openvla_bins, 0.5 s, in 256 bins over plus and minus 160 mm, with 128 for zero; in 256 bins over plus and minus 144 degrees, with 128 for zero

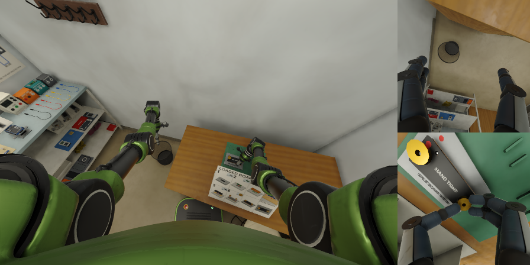R 332 230 1048, 1 51 86, 78 -54 31, 13, tips 0 -14 127, 12 17 131, -12 15 131. L -287 13 994, 0 52 85, -3 85 -52, 126, tips 0 75 145, 12 -74 147, -12 -74 147. Base. Camera 1062, 0 -52 -86

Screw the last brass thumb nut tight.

127 127 128 128 155 173 0 128 128 128 128 128 128 128 128 128 128 128 128 128 128 128 255 128 128 128 128 128 128 128 128 128 128 128 128
